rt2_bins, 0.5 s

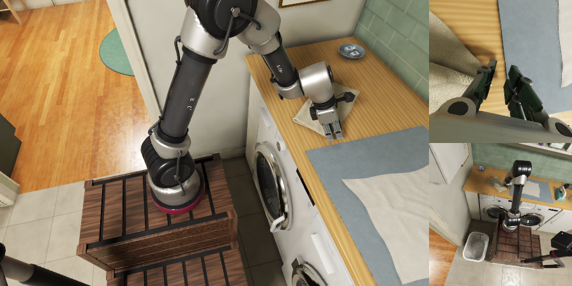R 306 -644 943, -16 -43 -89, -93 37 -1, 26. Camera -171 -160 1639, 61 -8 -79, -21 -98 -6

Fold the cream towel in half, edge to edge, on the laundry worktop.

0 166 122 162 126 129 187 177
